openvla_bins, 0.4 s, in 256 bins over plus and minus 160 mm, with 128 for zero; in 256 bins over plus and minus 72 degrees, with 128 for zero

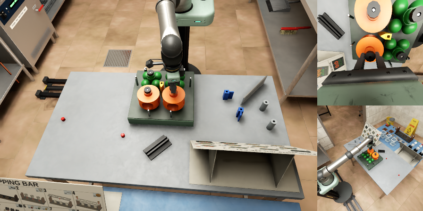R 62 -80 942, 7 57 82, -7 -81 58, 31. Base. Camera 912, -7 -57 -82

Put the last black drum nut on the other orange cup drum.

128 132 133 128 128 128 48 128 128 128
